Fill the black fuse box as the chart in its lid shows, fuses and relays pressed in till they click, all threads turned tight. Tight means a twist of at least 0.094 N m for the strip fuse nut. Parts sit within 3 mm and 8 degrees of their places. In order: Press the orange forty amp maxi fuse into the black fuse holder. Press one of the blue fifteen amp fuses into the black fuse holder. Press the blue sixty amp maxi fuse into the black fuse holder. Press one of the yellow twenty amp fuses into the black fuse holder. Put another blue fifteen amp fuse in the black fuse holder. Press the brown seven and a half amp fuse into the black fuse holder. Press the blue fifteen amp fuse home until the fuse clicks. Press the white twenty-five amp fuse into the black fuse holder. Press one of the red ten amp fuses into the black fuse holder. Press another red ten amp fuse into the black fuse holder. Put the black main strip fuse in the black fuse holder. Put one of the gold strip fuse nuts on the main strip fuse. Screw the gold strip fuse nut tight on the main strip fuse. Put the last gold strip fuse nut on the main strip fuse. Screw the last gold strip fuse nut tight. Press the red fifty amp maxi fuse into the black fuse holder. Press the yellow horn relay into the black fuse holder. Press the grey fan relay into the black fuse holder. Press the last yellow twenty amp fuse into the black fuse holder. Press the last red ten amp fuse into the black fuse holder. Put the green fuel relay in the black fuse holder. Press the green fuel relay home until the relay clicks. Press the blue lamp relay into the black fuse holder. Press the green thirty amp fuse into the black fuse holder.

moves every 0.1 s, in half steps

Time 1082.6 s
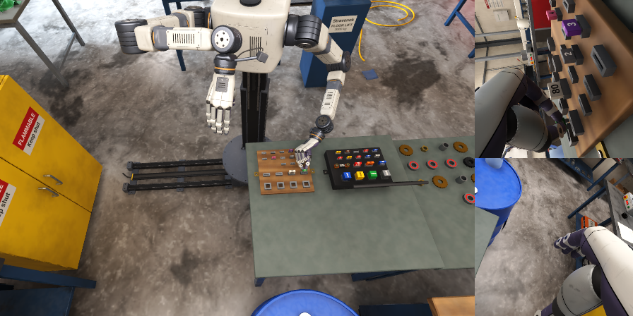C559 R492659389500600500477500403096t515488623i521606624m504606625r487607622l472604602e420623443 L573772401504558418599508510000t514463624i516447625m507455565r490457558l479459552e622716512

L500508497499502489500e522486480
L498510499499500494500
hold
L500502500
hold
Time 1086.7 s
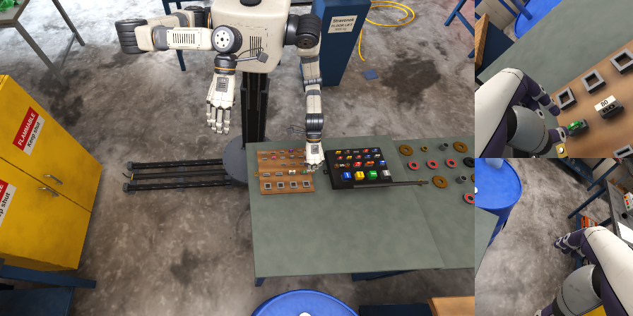C559 R492659389500600500477500403096t515488623i521606624m504606625r487607622l472604602e420623443 L576766397500600495494505600007t515469625i516437626m507457574r490460566l479461559e593735503

L503506500
hold
hold
L493516499
L487532497
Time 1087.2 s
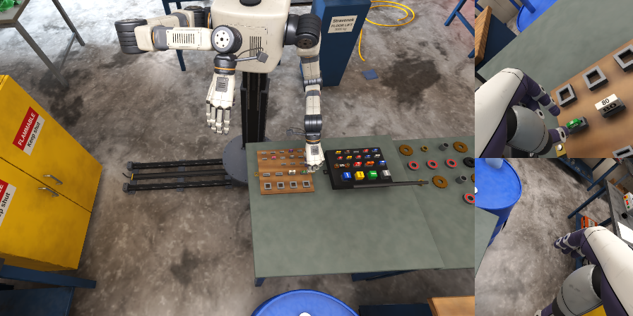C559 R492659389500600500477500403096t515488623i521606624m504606625r487607622l472604602e420623443 L576767397501600495492505600007t515469625i516437626m507457574r490460566l479461559e592735503

L488538498
L494530501
L499518502
hold
hold
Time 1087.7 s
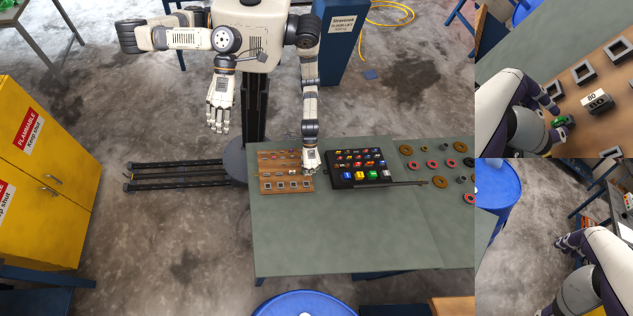C559 R492659389500600500477500403096t515488623i521606624m504606625r487607622l472604602e420623443 L574774397501600495492505600007t515469625i516437626m507457574r490460566l479461559e590736504

Lt500493500i501506500
hold
Lt499493500i500506500
Lt499493500i500506500
L500498500t500494499i501506499
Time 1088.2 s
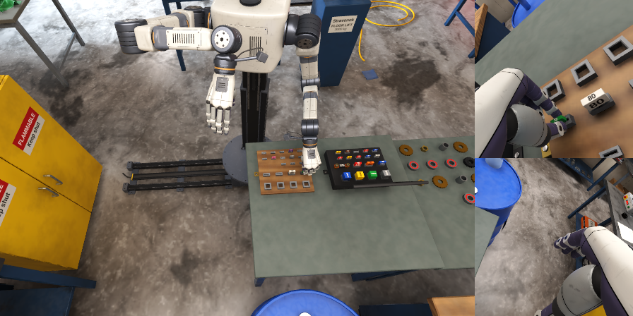C559 R492659389500600500477500403096t515488623i521606624m504606625r487607622l472604602e420623443 L574774397501600495492505600000t515462626i516444627m507457574r490460566l479461559e590736504

L500492500i501504498
L500484500t501490496i501508496m500500498r500500498l500500499
L501476498t502486495i502513495m500500497r500500497l501500497
L501472498t501486495i502514495m500500497
L500480500m500500497r500500497l501499497
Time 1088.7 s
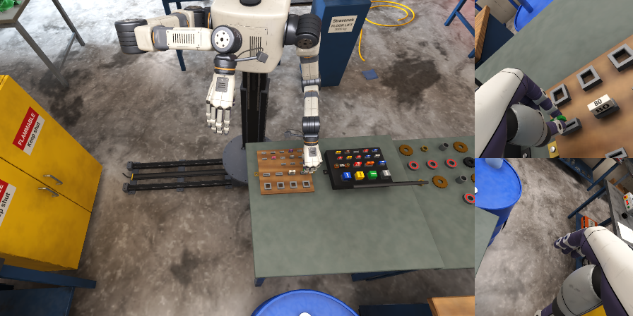C559 R492659389500600500477500403096t515488623i521606624m504606625r487607622l472604602e420623443 L574769397501600495492505600000t515460625i516445626m507457571r490460563l479461557e591736503

Lt502487495m500500497r500500497
Lm500500497r500500497l500500498
Lm500500497r500500497l500500498
L500498500
L500484500m500500497r500499497l500499498
